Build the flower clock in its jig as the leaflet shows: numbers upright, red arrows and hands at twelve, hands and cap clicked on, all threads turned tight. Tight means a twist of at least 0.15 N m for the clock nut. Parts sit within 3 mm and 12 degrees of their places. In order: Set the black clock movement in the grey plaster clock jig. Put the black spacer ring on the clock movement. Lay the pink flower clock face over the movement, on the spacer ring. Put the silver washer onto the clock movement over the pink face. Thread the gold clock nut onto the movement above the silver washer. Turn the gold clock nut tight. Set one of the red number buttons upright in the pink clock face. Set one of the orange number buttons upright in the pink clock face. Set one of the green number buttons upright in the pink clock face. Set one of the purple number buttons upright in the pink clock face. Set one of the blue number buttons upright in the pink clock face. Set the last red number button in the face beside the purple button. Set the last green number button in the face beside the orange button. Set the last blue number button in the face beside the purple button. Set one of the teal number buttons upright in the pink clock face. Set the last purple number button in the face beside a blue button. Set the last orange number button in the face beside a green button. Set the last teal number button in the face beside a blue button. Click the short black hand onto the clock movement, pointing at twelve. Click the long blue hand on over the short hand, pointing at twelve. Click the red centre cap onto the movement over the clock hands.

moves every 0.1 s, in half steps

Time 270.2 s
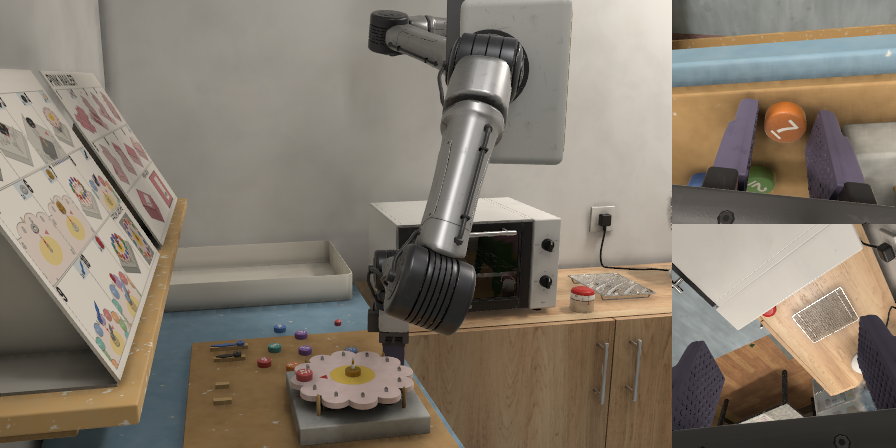C512 R613516725500600500527500596094e534472702 L526631542500600500492500400031e531568462

hold
hold
hold
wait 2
L500478496500488500500
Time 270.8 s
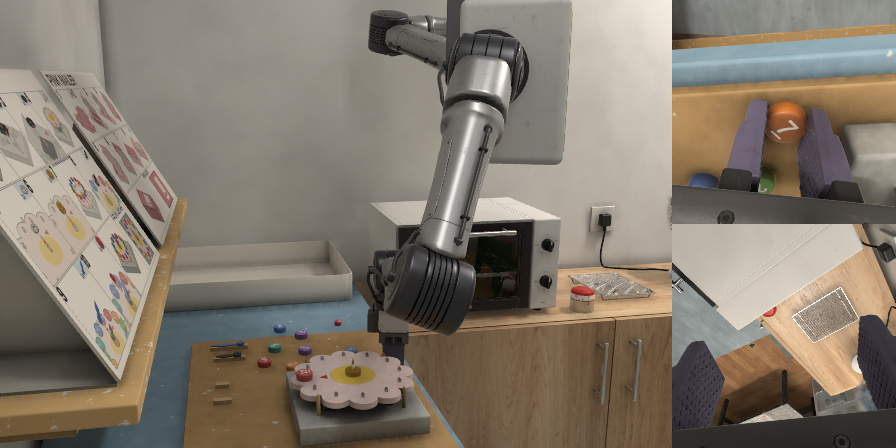C512 R613516725500600500527500596094e534472702 L526631542500600500492500400025e531568462

L501454488500470500500
L501446478500444500500
L498448470500422500500
L500456466500410500500
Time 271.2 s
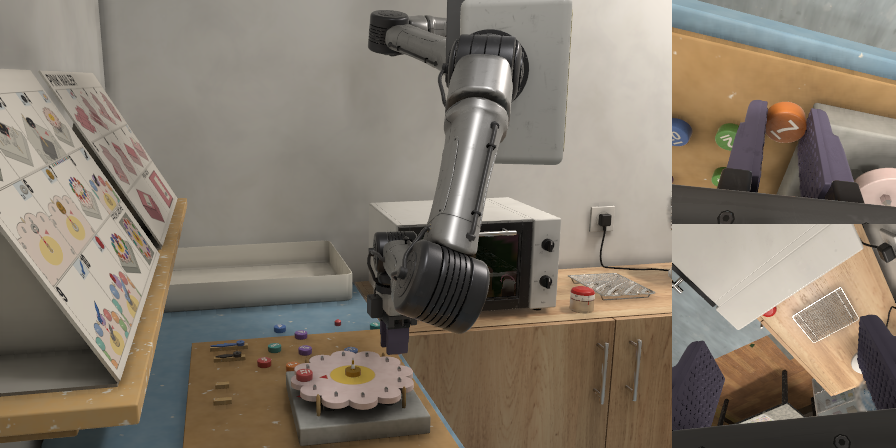C512 R613516725500600500527500596094e535472702 L526620538500600500531500405025e535566457

L500464466500408500500
L500470466500408500500
L498474466500408500500
L498482464500408500500
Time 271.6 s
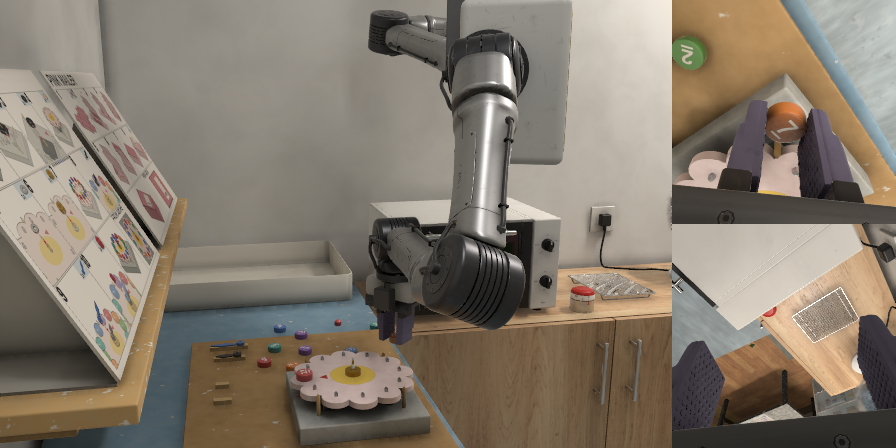C512 R613516725500600500527500596094e535472702 L526613531500600500585500447025e544562451

L500492466500408500500
L500498466500408500500
L500500466500408500500
L500500466500410500500e560492491
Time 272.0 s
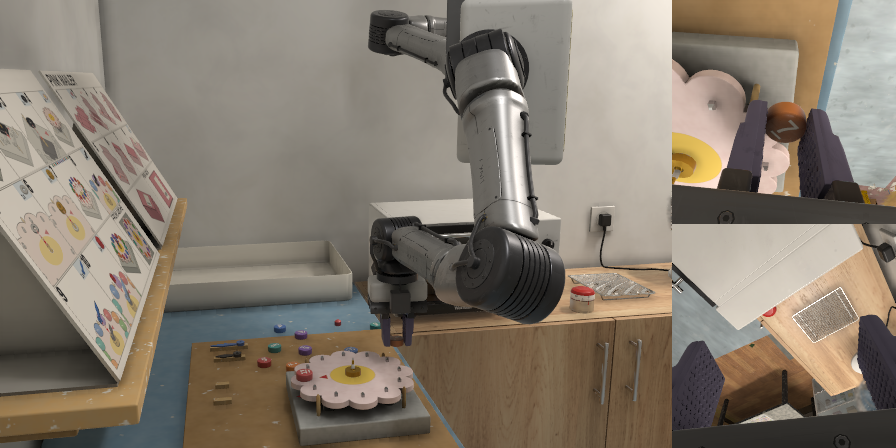C512 R613516725500600500527500596094e535472702 L526612523500600500599500514025e554559446

L500500466500410500500e564496496
L500500466500408500500e566498502
L498500466498408500500e569500508
L498500466498408500500
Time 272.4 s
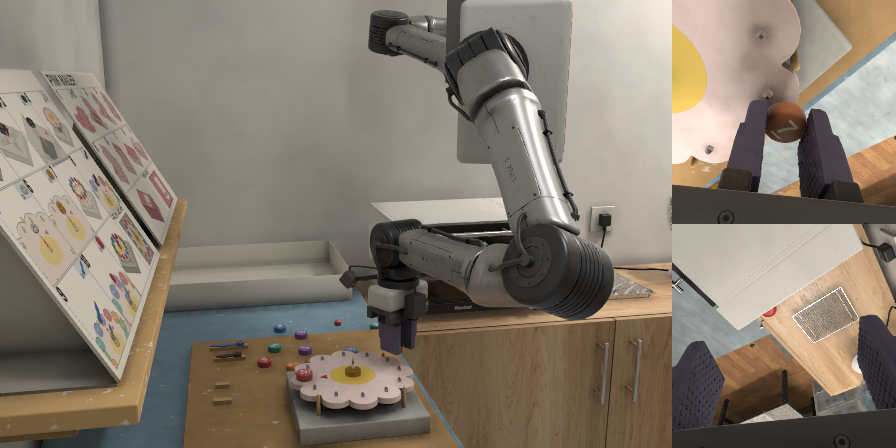C512 R613516725500600500527500596094e535472702 L526612516500600500573500568025e569558446

L500500468500408500500
L500500466500408500500
L500500466500410500500
L498500466500410500500
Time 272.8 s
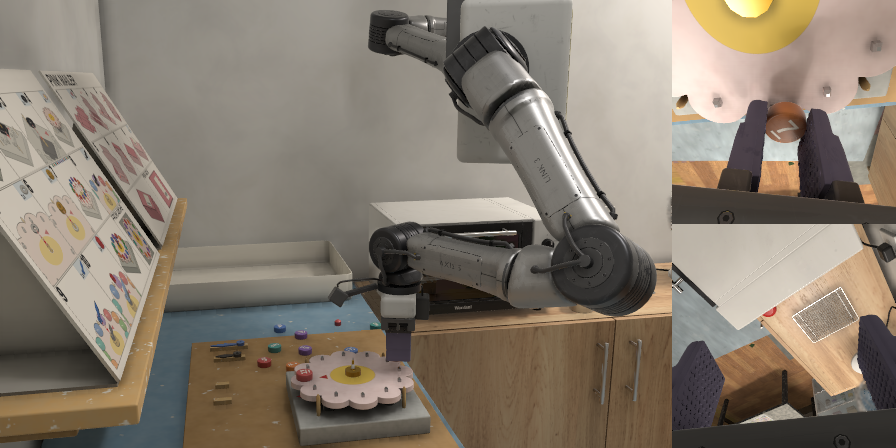C512 R613516725500600500527500596094e534471702 L525612508500600501504499600025e585560452

L500500466498408500500
L500498468498408500500
L500500468498412502500
L498500472500426502500
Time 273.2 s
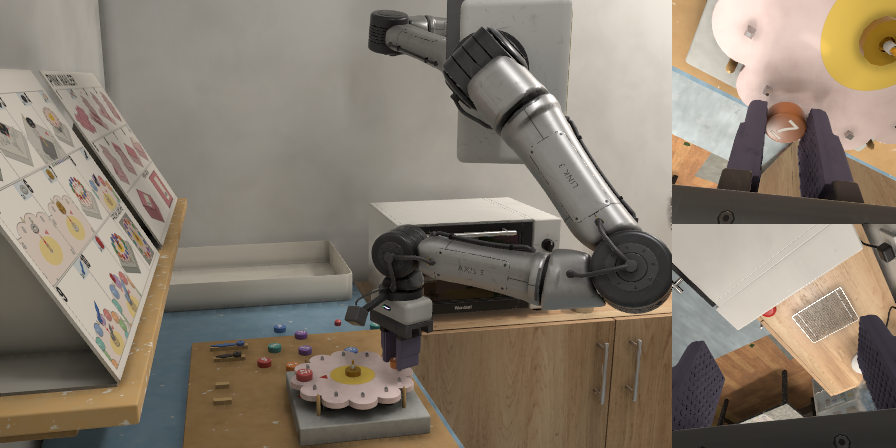C512 R613516725500600500527500596094e534471702 L525612500500600500439500579025e600564466

L499500480500444500500
L499500488500468500500
hold
L500500500
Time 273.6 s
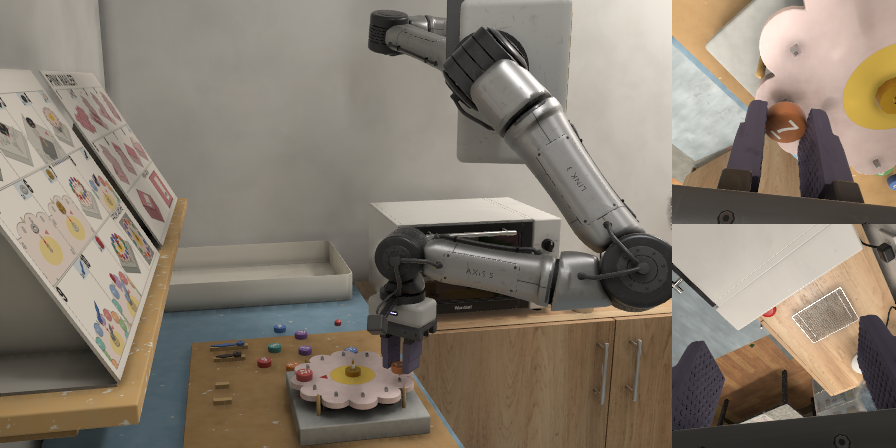C512 R613516725500600500527500596094e534471702 L525612498500600500420500560025e604567473

hold
hold
hold
L500508500
L500518500500502500500
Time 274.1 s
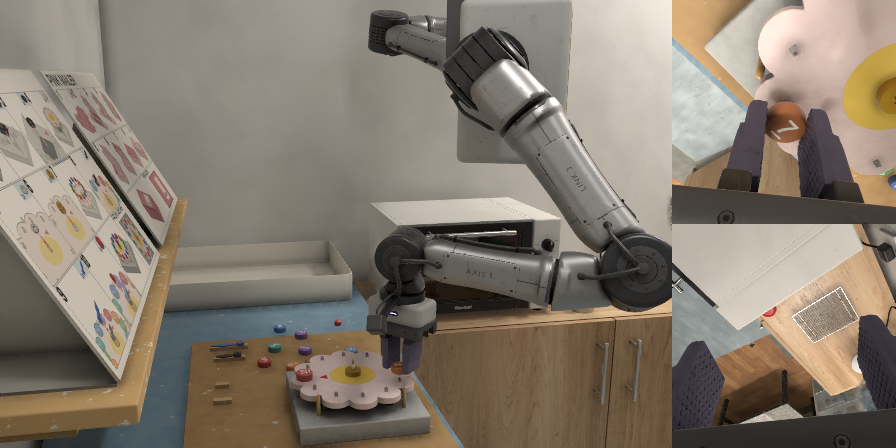C512 R613516725500600500527500596094e534472702 L525612498500600500420500560025e603567473

L500522500
L500518500500502500511
L500510500
hold
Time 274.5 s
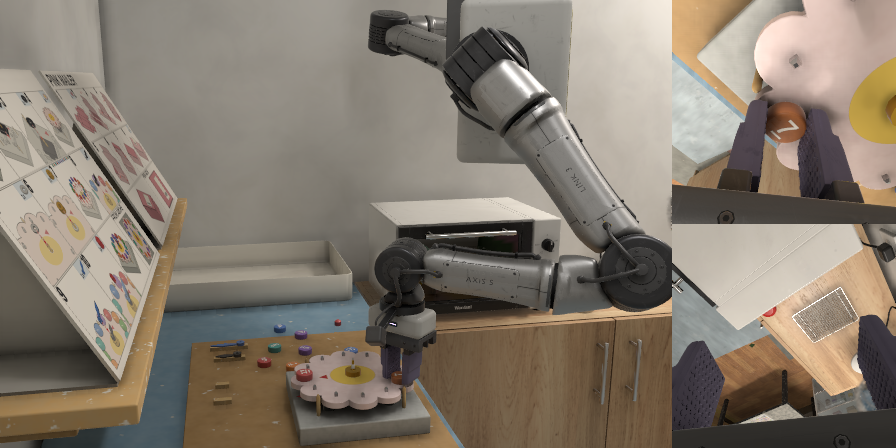C512 R613516725500600500527500596094e534472702 L525616498500600500421500562025e603567474

hold
hold
hold
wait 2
L497484510500498500500
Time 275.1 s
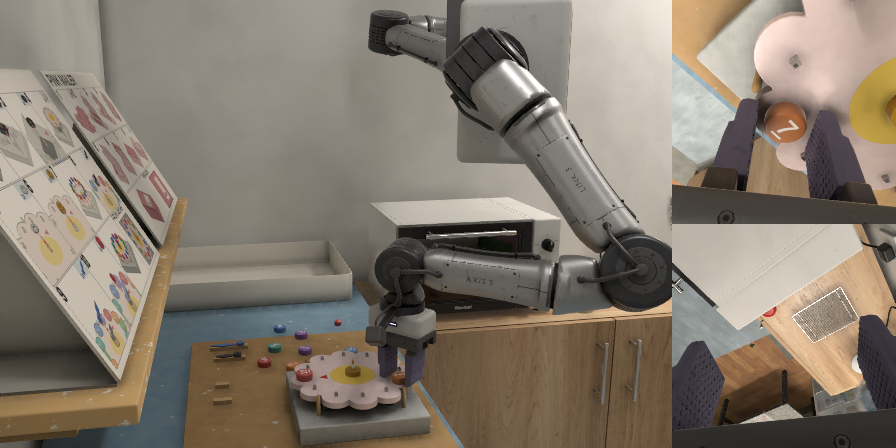C512 R613516725500600500527500596094e534472702 L525616498500600500421500562036e604567474

L492470527500496500500
L481478559500492500500
L475496590500488500500
L470504606500486500500
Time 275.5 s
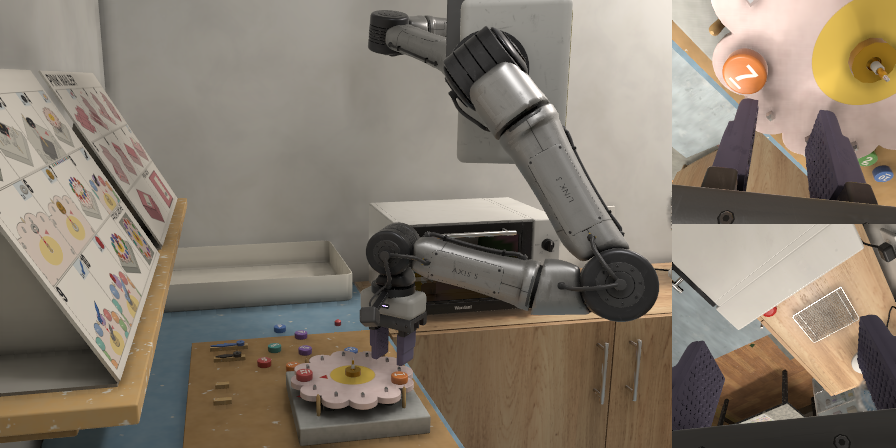C512 R613516725500600500527500596094e534472702 L522612509500600500418500557036e598575481

L470506606500486500500
L470508602500486500500
L472514602500486500500e455538581
L473532596500488500500
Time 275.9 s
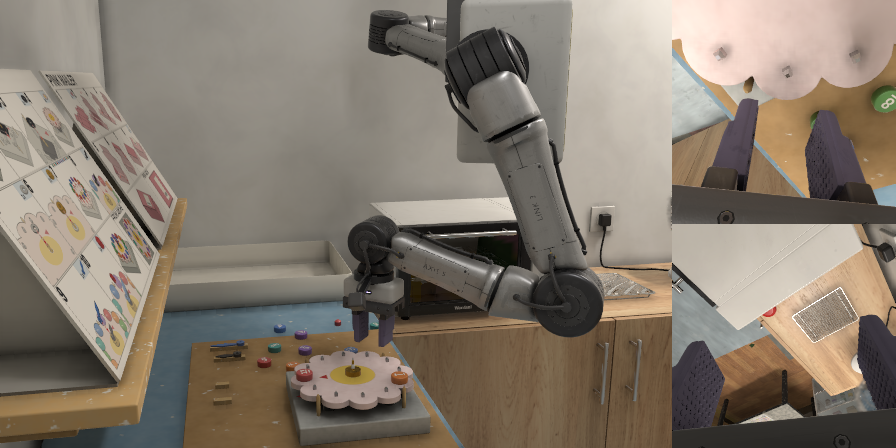C512 R613516725500600500527500596094e534472702 L515614532500600500412500548036e588585500

L477550583500490500500
L484550563500492500500
L488540543502494500500
L493522520
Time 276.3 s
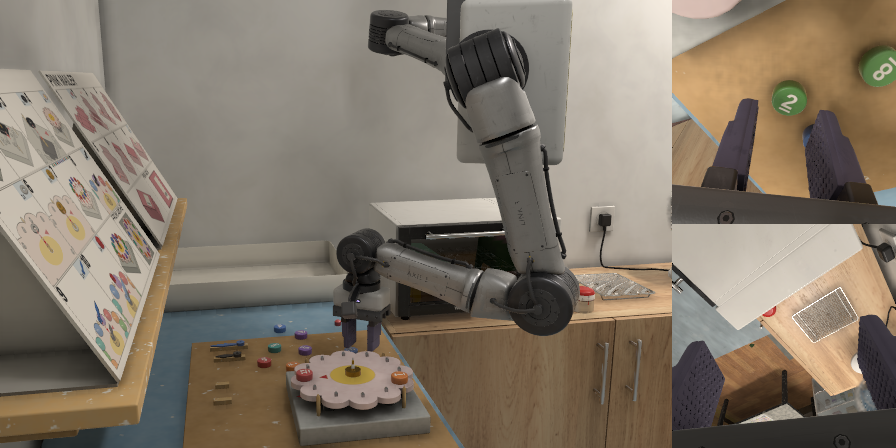C512 R613516725500600500527500596094e534472702 L511624547500600500409500542036e584588511

hold
L500500500500500500500
hold
L500502498
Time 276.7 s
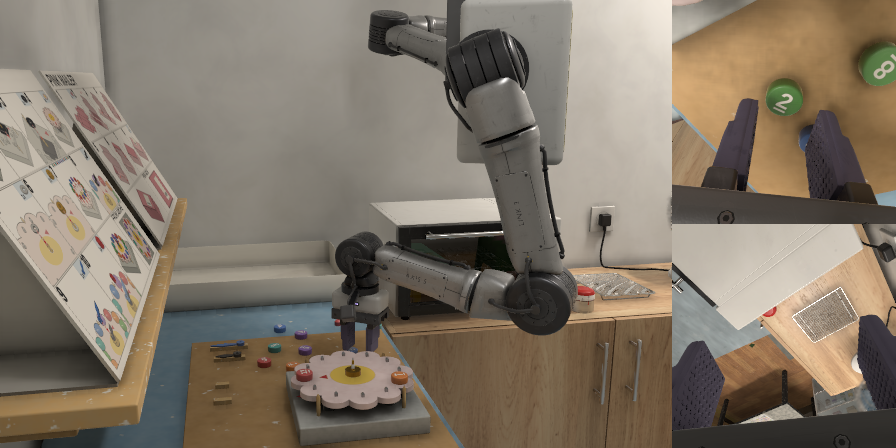C512 R613516725500600500527500596094e534472702 L511625548500600500409500542036e584588512

L500520492
L497538486500500500480
L497532490
hold
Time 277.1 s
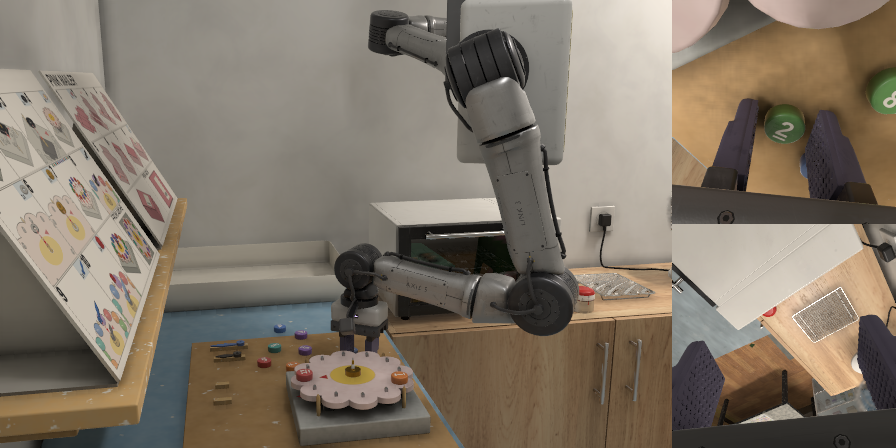C512 R613516725500600500527500596094e534472702 L510630546500600500409500541036e584588511

L500502500
hold
hold
hold
hold
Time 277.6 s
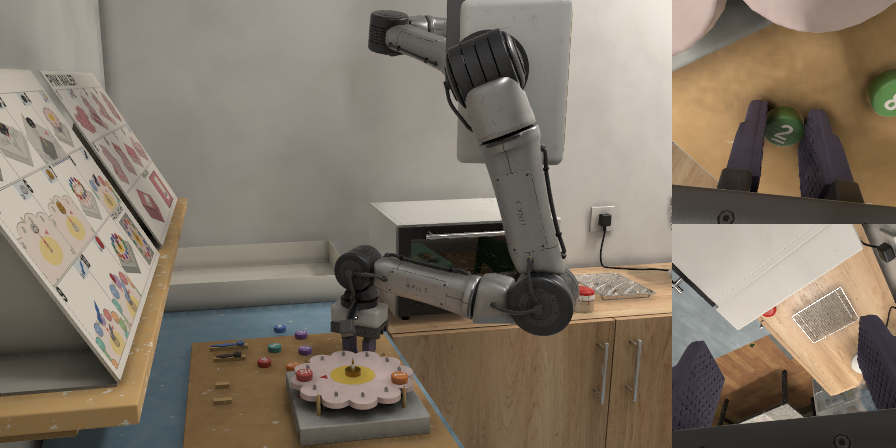C512 R613516725500600500527500596094e535472702 L510631546500600500409500542025e584588511

L496480494500504500500
L491456484500510500500e485502479
L480438469500520500500e470504462
L471430454500530500500
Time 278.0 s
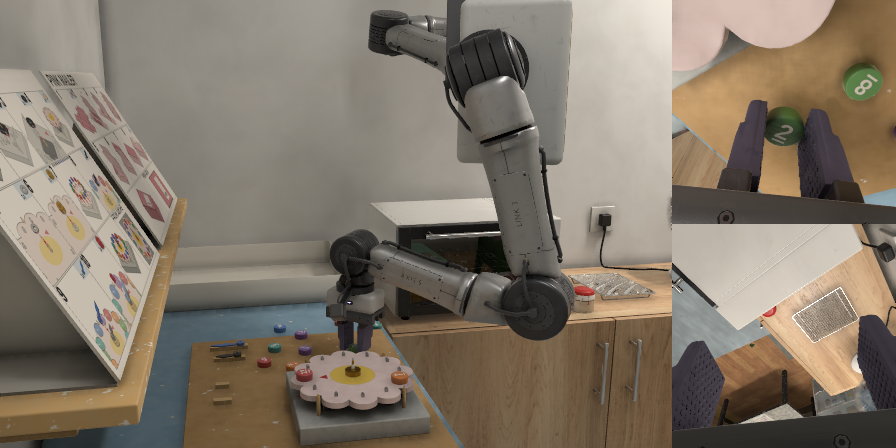C512 R613516725500600500527500596094e534472702 L508621541500600500414500552025e581588506

L462434440500538500500
L458448430500544500500
L454472425500548500500
L454490427498548498500
